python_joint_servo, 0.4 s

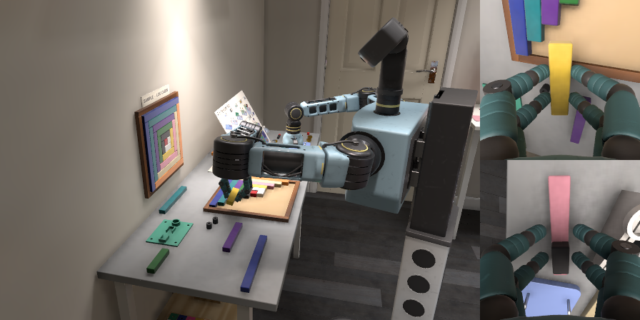R joints 84 66 -92 103 86 -83 6, 466 -311 42, 0 0 -100, 85 53 0, 28, tips 19 -22 131, 19 22 131, -19 22 131, -19 -22 131. L joints 97 37 -101 109 78 -83 94, 479 120 81, 23 9 -97, -91 -34 -25, 20, tips 18 18 131, 19 -18 131, -19 -18 131, -19 18 131. Torso joints 628. Base. Camera -154 1069 675, 50 -78 -38, -85 -53 -1
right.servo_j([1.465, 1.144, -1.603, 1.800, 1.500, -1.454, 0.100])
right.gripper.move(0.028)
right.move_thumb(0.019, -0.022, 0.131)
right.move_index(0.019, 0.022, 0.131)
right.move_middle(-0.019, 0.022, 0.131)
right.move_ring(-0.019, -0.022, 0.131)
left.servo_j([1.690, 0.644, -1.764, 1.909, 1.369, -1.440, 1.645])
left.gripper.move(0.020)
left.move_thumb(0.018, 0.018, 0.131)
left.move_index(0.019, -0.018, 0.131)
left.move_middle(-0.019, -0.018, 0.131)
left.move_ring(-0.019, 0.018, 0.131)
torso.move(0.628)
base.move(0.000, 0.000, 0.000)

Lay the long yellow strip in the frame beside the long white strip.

right.servo_j([1.481, 1.144, -1.627, 1.801, 1.504, -1.443, 0.102])
right.gripper.move(0.027)
right.move_thumb(0.019, -0.021, 0.131)
right.move_index(0.019, 0.021, 0.131)
right.move_ring(-0.019, -0.021, 0.131)
left.servo_j([1.665, 0.236, -1.741, 1.819, 1.302, -1.511, 1.913])
left.gripper.move(0.005)
left.move_thumb(0.018, 0.014, 0.129)
left.move_index(0.019, -0.012, 0.129)
left.move_middle(-0.019, -0.013, 0.128)
left.move_ring(-0.019, 0.013, 0.129)
torso.move(0.630)
